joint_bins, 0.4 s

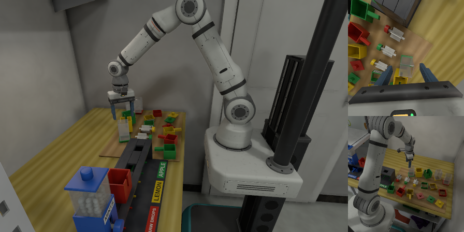R joints 8 27 105 1 48 47, 568 -73 172, 0 1 -100, 83 56 0, 74. Torso joints 504. Base. Camera 275 688 549, 6 -90 -43, -100 -8 2

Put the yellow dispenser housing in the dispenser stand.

156 152 99 126 134 142 171 128 128 128 128
